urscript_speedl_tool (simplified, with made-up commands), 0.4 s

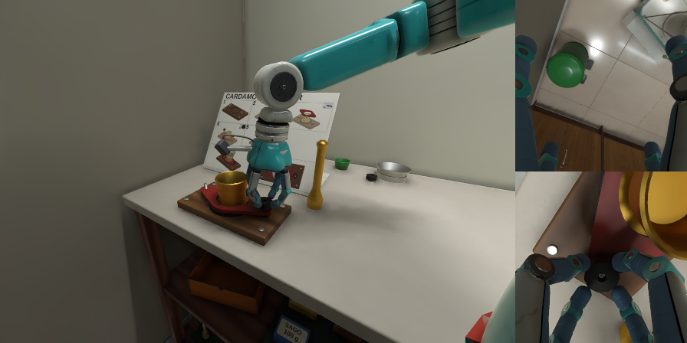R 16 206 350, -7 100 3, 62 2 78, 31, tips 0 -22 123, 22 0 124, 0 23 123, -22 0 123. L -422 -51 -85, 0 100 0, 77 0 64, 126, tips 0 73 123, 73 0 123, 0 -73 123, -73 0 123. Base. Head -40 23. Camera 269, 0 39 92, 100 0 0

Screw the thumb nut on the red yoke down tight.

right: speedl(in_tool([0.001, -0.001, -0.004, 0.00, 0.00, -2.09]), a=5)
right: rq_move(176)
right: set_thumb([0.000, -0.008, 0.001])
right: set_index([0.010, 0.000, -0.002])
right: set_middle([0.000, 0.008, 0.000])
right: set_ring([-0.004, 0.000, 0.000])
left: speedl(in_tool([0.000, 0.000, 0.000, 0.00, 0.00, 0.00]), a=5)
left: rq_move(0)
left: set_thumb([0.000, 0.000, 0.000])
left: set_index([0.000, 0.000, 0.000])
left: set_middle([0.000, 0.000, 0.000])
left: set_ring([0.000, 0.000, 0.000])
set_base([0.000, 0.000, 0.000])
set_head([0.00, 0.00])
